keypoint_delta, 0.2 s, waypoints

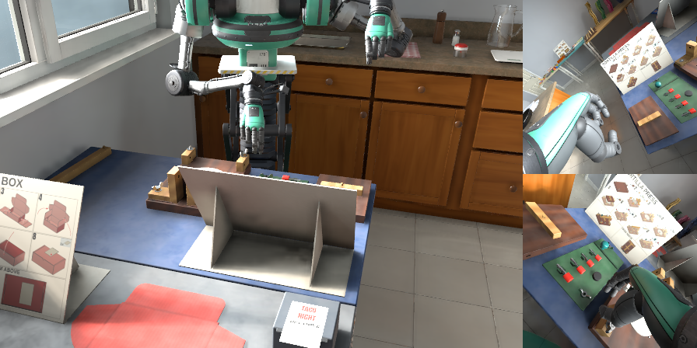R -9 677 1486, 0 100 1, 0 1 -100, 25, tips 17 27 124, 24 67 125, 6 66 125, -10 40 66, -21 39 60. L 317 383 1431, 0 100 0, 22 0 97, 15, tips 18 -26 107, 17 -68 108, 6 -43 74, -10 -40 66, -21 -40 59. Base. Camera 1542, 0 46 89, 100 0 0

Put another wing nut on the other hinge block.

R524538483505501493497500502t498501500i500499500m500498501r499500500l500499500 L500500500500501500500501500t500500500i500500500m500500500r499500500l500500499 B500500500
